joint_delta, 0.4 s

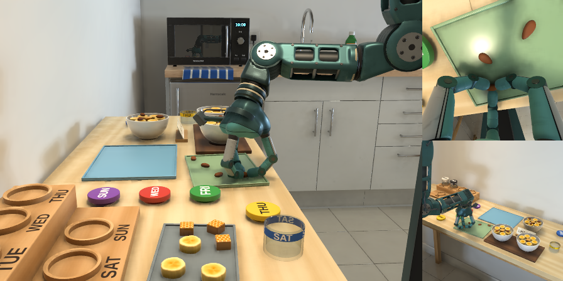R joints -2 -15 106 36 -72 114, 323 69 824, 0 0 -100, -46 -89 0, 13, tips 0 -15 136, 12 7 137, -13 8 136. Torso joints 790. Base. Camera 248 832 1109, 18 -95 -26, -98 -18 0

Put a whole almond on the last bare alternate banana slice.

R520498577470463587487t500503500i495498498m504498498 B500500500
